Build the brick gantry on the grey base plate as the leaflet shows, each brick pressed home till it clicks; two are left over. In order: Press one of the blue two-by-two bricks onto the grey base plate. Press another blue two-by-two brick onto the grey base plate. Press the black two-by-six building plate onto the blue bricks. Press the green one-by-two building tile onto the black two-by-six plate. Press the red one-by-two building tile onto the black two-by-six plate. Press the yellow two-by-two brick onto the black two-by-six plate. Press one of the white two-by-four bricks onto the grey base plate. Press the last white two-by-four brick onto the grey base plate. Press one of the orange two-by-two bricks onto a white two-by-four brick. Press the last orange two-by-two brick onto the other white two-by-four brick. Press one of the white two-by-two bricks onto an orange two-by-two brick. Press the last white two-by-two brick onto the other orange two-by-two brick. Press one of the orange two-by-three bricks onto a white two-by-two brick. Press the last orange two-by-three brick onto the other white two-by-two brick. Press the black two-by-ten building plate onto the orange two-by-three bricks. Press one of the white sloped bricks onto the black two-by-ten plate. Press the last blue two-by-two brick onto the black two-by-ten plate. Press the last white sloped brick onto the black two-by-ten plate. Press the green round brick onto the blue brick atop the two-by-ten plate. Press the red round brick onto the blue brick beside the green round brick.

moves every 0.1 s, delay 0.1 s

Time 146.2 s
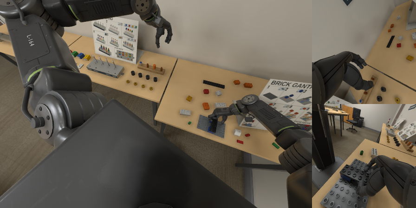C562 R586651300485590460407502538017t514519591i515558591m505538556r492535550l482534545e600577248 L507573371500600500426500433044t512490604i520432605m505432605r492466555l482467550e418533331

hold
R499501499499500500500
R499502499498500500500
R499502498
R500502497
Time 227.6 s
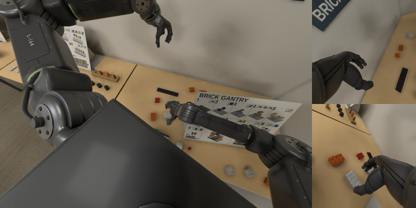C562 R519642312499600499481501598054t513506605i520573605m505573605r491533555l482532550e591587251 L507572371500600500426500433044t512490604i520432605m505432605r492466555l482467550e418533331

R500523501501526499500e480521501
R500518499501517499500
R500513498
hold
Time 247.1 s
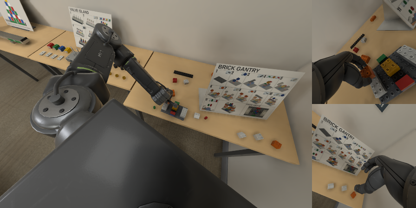C561 R630573277500600500546500589044t513511605i520568605m506568606r492534556l483533550e617548183 L518643336501600501456501410026t512480604i520442605m505442605r491464547l482465543e451558345

hold
hold
hold
hold
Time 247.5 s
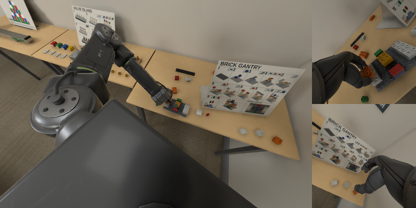C562 R630573277500600500546500589044t513511605i520568605m506568606r492534556l483533550e617548183 L518643335501600500456501410026t512480604i520442605m505442605r491464547l482465543e451558344

hold
hold
hold
hold
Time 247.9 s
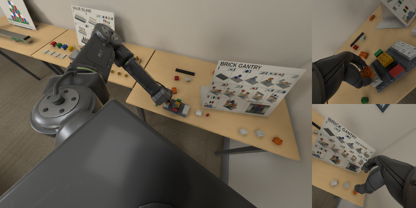C562 R630573277500600500546500589044t513511605i520568605m506568606r492534556l483533550e617548183 L518643335501600500456501410026t512480604i520442605m505442605r491464547l482465543e451558345

L500495500
L499492500
L498496500500501500500t500481495m500511496
L498504499
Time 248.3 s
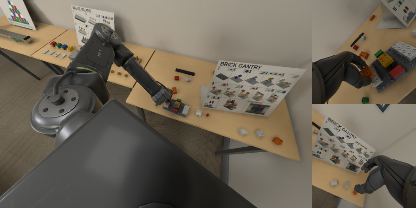C562 R630573277500600500546500589044t513511605i520568605m506568606r492534556l483533550e617548183 L518641335501600500456501410026t512480604i520442605m505442605r491464547l482465543e450557344

L499509500
L500511500
L500508500t502480495i499509498
L499505499
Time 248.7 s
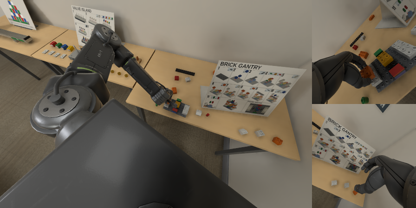C562 R630573277500600500546500589044t513511605i520568605m506568606r492534556l483533550e617548183 L518645335501600500455501411026t511481604i520442605m505442605r491464547l482465543e451559344

L499502499
hold
hold
hold
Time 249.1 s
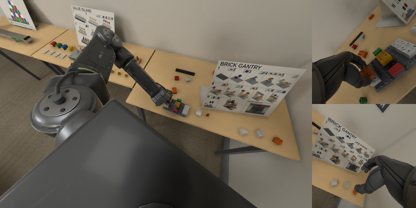C562 R630573277500600500546500589044t513511605i520568605m506568606r492534556l483533550e617548183 L518645335501600500455501411026t511481604i520442605m505442605r491464547l482465543e451559344

Lt503480495
hold
hold
L501502503500497500500
L504505505500494500500
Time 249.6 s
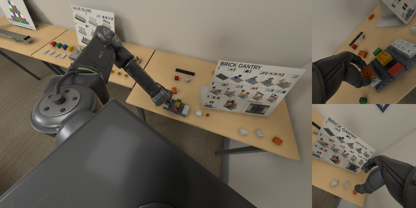C562 R630573277500600500546500589044t513511605i520568605m506568606r492534556l483533550e617548183 L518645335501600500456501410026t512481605i520442605m505442605r491464547l482465543e451560344

L504505505500494500500
hold
hold
hold
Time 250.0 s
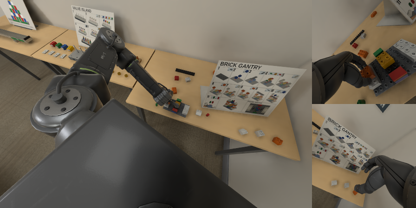C562 R630573277500600500546500589044t513511605i520568605m506568606r492534556l483533550e617548183 L519647336501600500460500408026t512481605i520442605m505442605r491464547l482465543e453561344

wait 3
L499500501500501500500
L498501502500502500500
L498502501
hold
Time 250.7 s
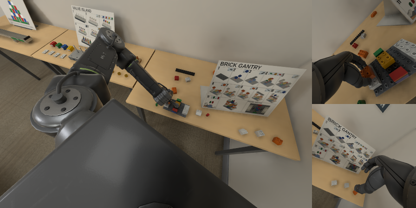C562 R630573277500600500546500589044t513511605i520568605m506568606r492534556l483533550e617548183 L519647337501600500459500409026t512481605i520442605m505442605r491464547l482465543e453561344

L498501499
R499499499 L497501500
L498501501
L499501503e504496501
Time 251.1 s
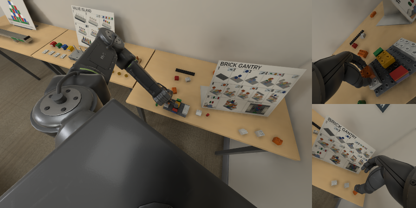C562 R630573277500600500546500589044t513511605i520568605m506568606r492534556l483533550e617548183 L518647337501600500459500409026t512481605i520442605m505442605r491464547l482465543e452561344

L501501502e506497501
L502501500e506498501
L501501499t503479494e504501500
L499502498e502504499
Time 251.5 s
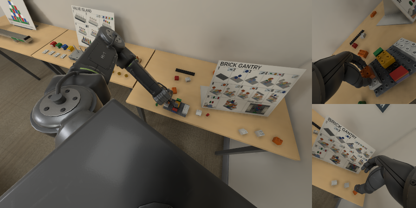C562 R630573277500600500546500589044t513511605i520568605m506568606r492534556l483533550e617548183 L519647338501600500459500409026t512481605i520442605m505442605r491464547l482465543e454560345

L498505499
L498507499
L499509499
L499510499
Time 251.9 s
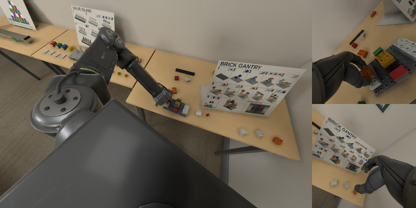C562 R630573277500600500546500589044t513511605i520568605m506568606r492534556l483533550e617548183 L519648338501600500459501409026t512481605i520442605m505442605r491464547l482465543e453561344

hold
hold
Lt502479494m500509497
hold
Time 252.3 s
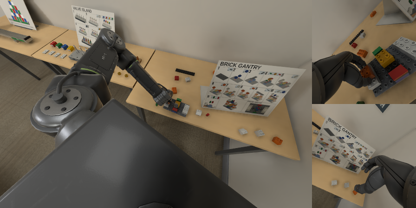C561 R630573277500600500546500589044t513511605i520568605m506568606r492534556l483533550e617548184 L519649338501600501459501409026t512481604i520442605m506442604r491464547l482465543e454561345

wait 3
R505492500500501500500t500495500i500505500m500505500 L499504499t501489498i500504499m500505499
R514486500500502500500 L499501499t501500500i500501500m500501500
R530489498500504500500 L499500499t500501500i500499500m500499500
R544498496500505500500 Lt500502500i500499500m500499500
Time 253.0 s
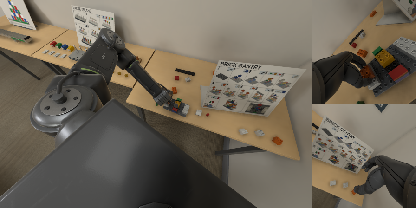C562 R636570277499600500548500588053t513506605i520572605m506572605r492534556l483533550e617548184 L519649337501600500459500409029t512482604i520441605m506440605r491464547l482465543e454561344

R553513495500506500500 L499499499t500502500i500498500m500498500
R555526494500507499500 L499495499t500503500i500497500m500497500
R552538494500508499500 L499485499501501500500t500507500i500492500m500492500r500500502l500500502
R546546495500508499500 L499473499500502500500r500501503l500501503e494481502
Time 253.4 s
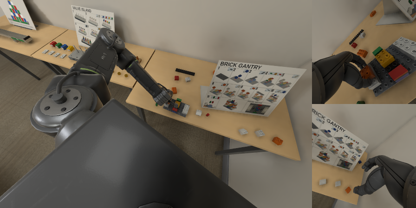C562 R651577275499600500554501584054t513506605i520572605m506572605r492534556l483533550e617550185 L519647337501600500459501409035t512485604i520437605m506437605r491464547l482465543e453561344

R539553495500507499500 L499458500500504500500t501504500i500495500r500501506l500502505
R534558496500507499500 L499445501500506500500r500501505
R529562496500507498500e500512506 L498436503500507500500m499500500l500500502e474461498
R524564497500508498500e501517510 L497431504500508500500l501500501e470458496
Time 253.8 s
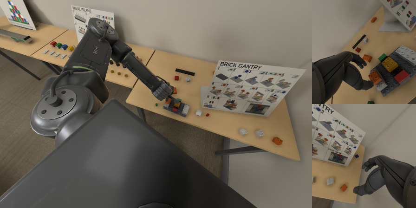C562 R665598274499600500561501579054t513506605i520572605m506572605r492534556l483533550e618554188 L518629338501600501453501412044t513489604i520432605m505432605r491466553l481467548e447551344

R519565497500508498500e500519511 L496430507500509500500r500500502l501500501
R515566498500507499500e500523515 L496429509500509500500
R512567498501507499500e499524515 L495429512500509500500l500500501
R509568498500507499500e498524517 L494430514500509500500l500500501
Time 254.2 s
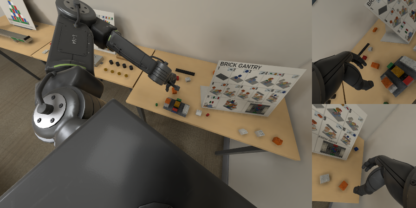C562 R670616274499600500567501574054t513506605i520572605m506572605r492534556l483533550e618561192 L517609340501600501445501416044t513489604i520432605m505432605r491466555l482467549e436538341

R506568498500507499500 L493431519500509500500
R504567499500507499500 L491433523500509500500
R502561499500507499500 L489435529500509500500
R501552499500506499500 L487439534500509500500
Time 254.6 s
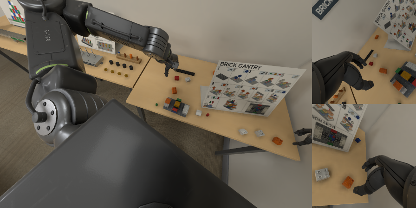C562 R672640273500600499573501568054t513506605i520572605m506572605r492534556l483533550e617569198 L515584349501600501436501423044t513489604i520432605m505432605r491466555l482467550e424532335

R499538499 L484446542500509500500
R499526499 L482456547500509500500
R498514499 L482472548500508500500
L483487544500506500500
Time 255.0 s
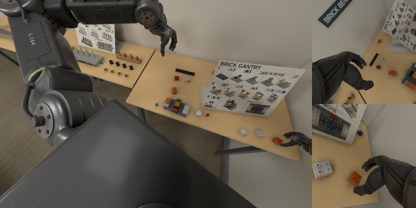C562 R672649273500600499575500567054t513506605i520572605m506572605r492534556l483533550e615574201 L509571364501600500429500430044t513489604i520432605m505432605r491466555l482467550e418533332

L487500532501505500500
R499500500 L492507520501503500500
hold
L498504503
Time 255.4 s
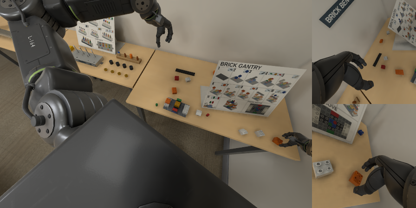C562 R672649273500600499575500567054t513506605i520572605m506572605r492534556l483533550e615574201 L507572371501600500427500432044t513489604i520432605m505432605r491466555l482467550e418534331

hold
hold
hold
R500505501501500500500t500505500i500494500m500495500
R500510503
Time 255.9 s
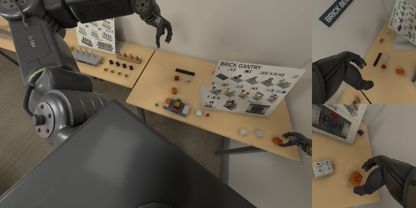C562 R672650274500600500575500567050t513508605i520570605m506570606r492534556l483533550e615575202 L507573371501600500427501432044t513489604i520432605m505432605r491466555l482467550e418535332

R500514503m500495500
R500513501t500504500i500495500m500495500
R499510500t500504500i500495500m500494500
R499506499t500504500i500495500m500494500
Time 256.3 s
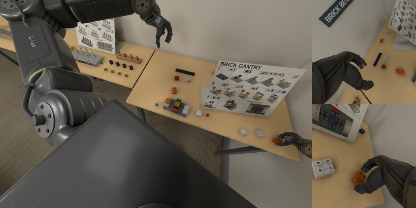C562 R673654274500600500575500567038t513513605i520563605m506564606r492534556l483533550e614577205 L507573371501600500427501432044t513489604i520432605m505432605r491466555l482467550e418534331

Rt500504500i500495500m500494500
Rt500504500i500495500m500494500
Rt500505500i500495500m500494500
Rt500505500i500495500m500494500
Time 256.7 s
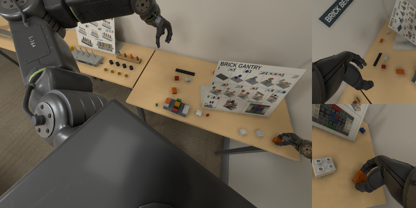C562 R673655274500600500575500567029t513516605i520558605m506557606r492534556l483533550e614578205 L507573371501600500427501432044t513489604i520432605m505432605r491466555l482467550e418534331

Rt500500499i500495500m500499500
Rt500508498i499497499m500496498r500500499l500500499
Rt501517496i499495498m499493496r500500498l500500498
Rt502524494i498492498m499490496r500500497
Ri499491497l501500498
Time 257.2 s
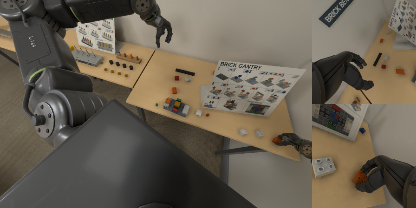C562 R673655274500600500575500567027t513517604i520557605m505557605r492534554l482533549e614578205 L507573371501600500427501432044t513489604i520432605m505432605r491466555l482467550e418534331

Ri499490497m500489496r500500498l501500498
Rr500500498
Rr500500498l500500498
R499493500
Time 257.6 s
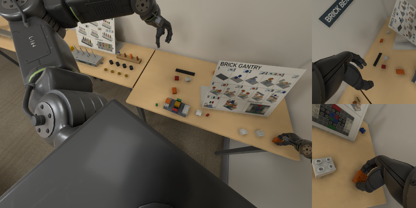C562 R673655274500600500575500567026t513518604i520557605m506557605r492533551l483533547e614578205 L507573371501600500427501432044t513489604i520432605m505432605r491466555l482467550e418534331

R497482500500499501500r500500498l500500498
R486473505500498501500
R469468511500496500500e506482481
R451470518501495500500r500501498l500501499 Le502496500
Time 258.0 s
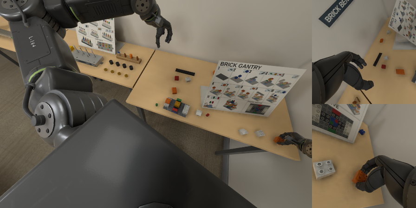C562 R669648276500600500573500568026t513518604i520557605m506557605r492533550l483533545e615574201 L507573371501600500427501432044t513489604i520432605m505432605r491466555l482467550e417534331

R439475522501494500500
R433481524501493501500
R431486525500493501500
R430490526500493501500r499501499l500501499
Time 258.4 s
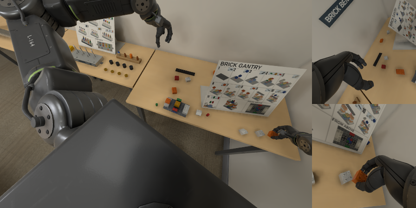C562 R652641283500600501569499572026t513518604i520557605m506557605r492534548l482534544e616571197 L507573371501600500427501432044t513489604i520432605m505432605r491466555l482467550e418533331

R430491527500493501500
R429492527500493501500e498508516
R429494527500493501500e498509520
R430495526500493500500e497510524
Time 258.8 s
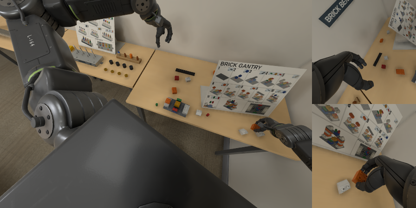C562 R626638293500600501563499578026t513518604i520557605m506557605r491535547l482535543e615574200 L507573371501600500427501432044t513489604i520432605m505432605r491466555l482467550e418533331

R430496526501494500500
R430497526501494501500
R430498526500493501500
R430498526500493501500
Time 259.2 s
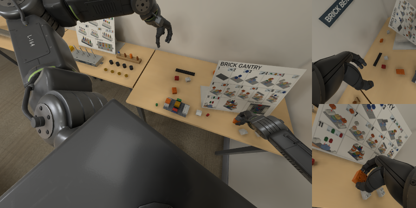C562 R607637300500600502558499581026t513518604i520557605m506557605r491535547l482535543e613579210 L507573371501600500427501432044t513489604i520432605m505432605r491466555l482467550e418533331

R430498526500493500500e485517542
R430499526501493500500e482516544
R430500526501493500500e479516546
R430502526501493501500e475517546
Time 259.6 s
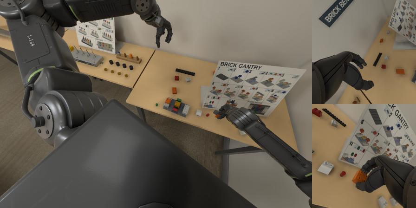C562 R581637310499600502551499586026t513518604i520557605m506557605r491535547l482535543e608585223 L507573371501600500427501432044t513489604i520432605m505432605r491466555l482467550e418533331

R431503526500493501500e471517546
R433504525500494501500e467516545
R435505524500494500500e465514542
R444508520501495500500e467513535
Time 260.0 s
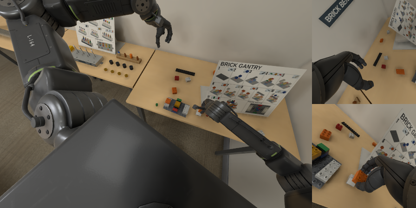C562 R559639319499600501544499590026t513518604i520557605m506557605r491535547l482535543e598590238 L507573371501600500427501432044t513489604i520432605m505432605r491466555l482467550e418533331

R457512515501496500500e472511525
R472514509501497501500e481509515
R485513504
R494510500
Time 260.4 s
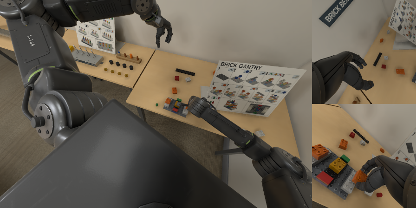C562 R548642323499600502541499591026t513518604i520557605m506557605r491535547l482535543e591594245 L507573371501600500427501432044t513489604i520432605m505432605r491466555l482467550e418533331

R499506499
R500503499
R500501499
hold
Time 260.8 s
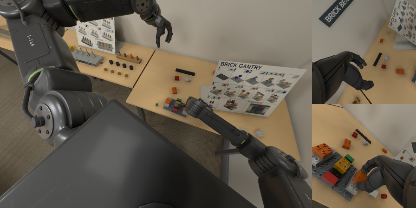C562 R547645323498600502540499591026t513518604i520557605m506557605r491535547l482535543e590594245 L507573371501600500427501432044t513489604i520432605m505432605r491466555l482467550e418533331

hold
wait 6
R502500498
hold
hold
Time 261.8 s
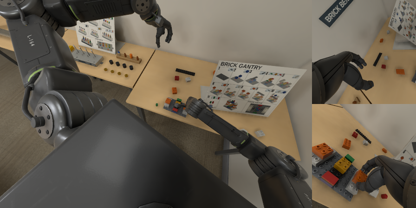C562 R547645323498600502540499591026t513518604i520557605m506557605r491535547l482535543e590594244 L507573371501600500427501432044t513489604i520432605m505432605r491466555l482467550e418533331

R501499498
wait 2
R501502499499501498500
R502505499
R502506500499501498500
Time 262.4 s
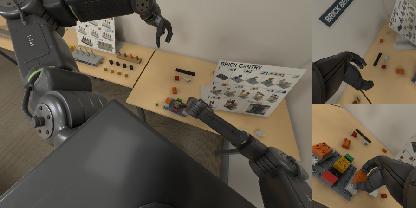C562 R548645323499600502541499591026t513518604i520557605m506557605r491535547l482535543e590594244 L507573371501600500427501432044t513489604i520432605m505432605r491466555l482467550e418533331

R502505499
R500503499
R499502498
R499501500
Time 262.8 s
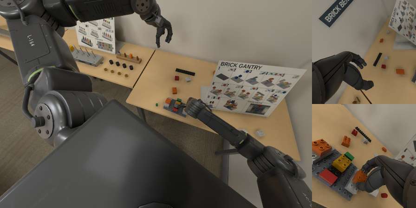C562 R548647323500600501541499591026t513518604i520557605m506557605r491535547l482535543e589595244 L507573371501600500427501432044t513489604i520432605m505432605r491466555l482467550e418533331

R500501501
R502501501
R503501500
R503500497
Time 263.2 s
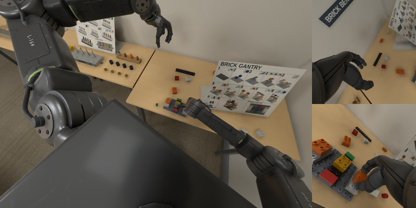C562 R548647324500600501541499591026t513518604i520556605m506556605r491535547l482535543e589595245 L507573371501600500427501432044t513489604i520432605m505432605r491466555l482467550e418533331

R501500496
R500501496
R499502498
R499505499
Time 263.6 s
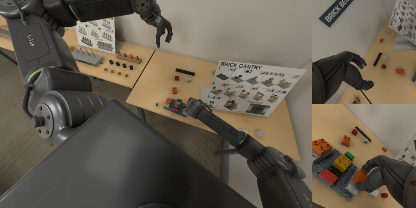C562 R549647323500600501541499591026t513518604i520557605m506557605r491535547l482535543e589595244 L507573371501600500427501432044t513489604i520432605m505432605r491466555l482467550e418533331

R499507499
R499509499
R500510499
R500509499
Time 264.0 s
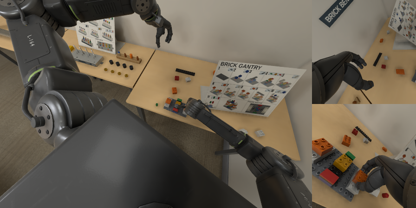C562 R549648324500600501542499591026t512518604i520556605m506556605r491535547l482535543e589596245 L507573371501600500427501432044t513489604i520432605m505432605r491466555l482467550e418533331

hold
Rt503522494m499491497r500501499
hold
hold
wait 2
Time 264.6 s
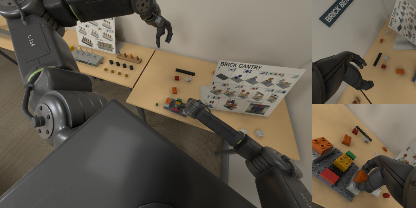C562 R549649324500600501541499591026t512518604i520556605m505556605r491536547l482535543e589596245 L507573371501600500427501432044t513489604i520432605m505432605r491466555l482467550e418533332

R500503498t501511498i500496499m500495499
R500500498t501500500i500499500m500499500
Rt500499500i500501500m500501500
Rt500498500i500501500m500501500
R500498498t500498500i500502500m500502500
R500495498t500497500i500503500m500503500
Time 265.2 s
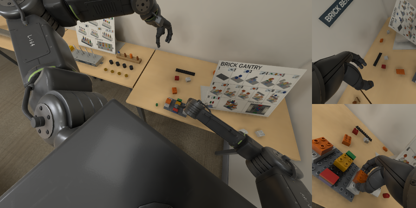C562 R548649323500600501541499591030t512515604i520558605m505558605r491536547l482535543e589596244 L507573371501600500427501432044t513489604i520432605m505432605r491466555l482467550e418533331

R503487497500501500500t500492500i500510500m500511500r500499503l500500502
R510480496500503500500t500490500i500513500m500514500l500499503
R526479490500507500500t500493500m500511500r500498506l500498505e518489491
R543482483500512500500r500500504e525486482
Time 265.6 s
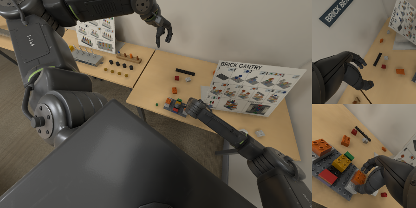C562 R550645323500600501543499590049t512507604i520569605m505570605r492535549l482534545e591594243 L507573371501600500427501432044t513489604i520432605m505432605r491466555l482467550e418533331

R556487478500515500500r500500502l500500503e533478478
R562490476500516500500r500500502l500500501e537467479
R565493475500516500500l501500501e537461480
R566495475499517500500e532467476
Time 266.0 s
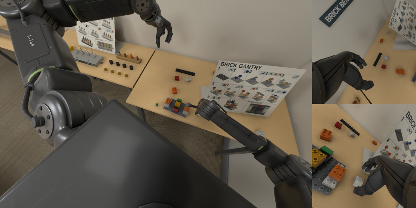C562 R570640315500600501559499581054t512506604i520572605m505572605r492534554l482533549e603585236 L507573371501600500427501432044t513489604i520432605m505432605r491466555l482467550e418533331

R566496474499517500500r500500502l501500501e526476471
R566497474499517500500l500500501e521484468
R566498474500517500500e517487468
R566499474500517500500e514489469 L500499498
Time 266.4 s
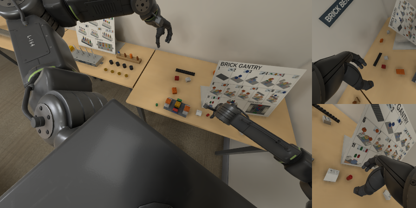C562 R589639308500600500571500570054t512506604i520572605m505572605r492534555l482533550e611578226 L507573371501600500427501432044t513489604i520432605m505432605r491466555l482467550e418533331

R565500474500517499500e511491471
R566501474500517499500e509492473
R565502475500517499500e508491476
R566503475500517500500
